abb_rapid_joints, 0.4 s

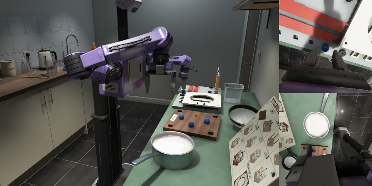R joints 154 72 50 113 67 131 -117, 410 -345 303, 0 0 -100, -96 -29 0, 94. L joints 119 114 59 125 -64 -114 -115, 327 467 76, 0 0 -100, 24 -97 0, 48. Torso joints 765. Base. Camera 684 -1131 578, -40 86 -32, 91 42 -2
T_ROB_R: MoveAbsJ [154.0,72.2,49.7,112.5,66.5,130.6,-117.5], vmax, fine, tool0;
T_ROB_R: g_MoveTo 94.0;
T_ROB_L: MoveAbsJ [119.1,114.0,59.0,125.3,-64.0,-113.9,-114.6], vmax, fine, tool0;
T_ROB_L: g_MoveTo 48.3;
Set_torso [765.1];
Set_base [0.0,0.0,0.0];

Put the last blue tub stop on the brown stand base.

T_ROB_L: MoveAbsJ [119.2,114.0,54.1,124.1,-69.7,-108.2,-117.2], vmax, fine, tool0;
Set_base [-0.1,0.0,0.0];
